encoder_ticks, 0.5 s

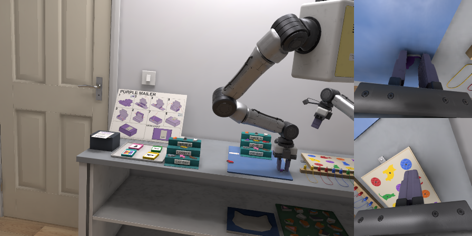R joints -18 15 14 129 29 -100 -30, 307 -327 936, 23 15 -96, 53 -85 -1, 0. L joints 42 16 -118 106 32 -74 -104, 178 18 784, 0 0 -100, -59 -81 0, 24. Torso joints 575. Base. Camera -807 1117 1250, 86 -47 -19, -46 -88 7
1842,2215,2205,3520,2373,912,1705,0,2529,2225,708,3256,2407,1203,863,24,575,0,0,2048

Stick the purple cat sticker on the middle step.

1842,2214,2204,3521,2372,912,1705,1,2552,2320,769,3370,2424,1151,977,20,575,0,0,2048
